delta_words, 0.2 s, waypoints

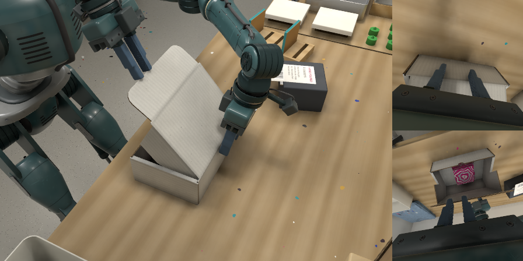R -108 421 580, 42 89 -21, 43 1 90, 19. L 71 589 546, -22 97 -4, -41 -13 -90, 50. Base. Camera 660, 0 71 70, 100 0 0

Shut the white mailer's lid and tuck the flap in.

R left 3 down 26 away 2 tipnear 2 tipright 5 open 1 L left 3 down 2 tipleft 1 close 1
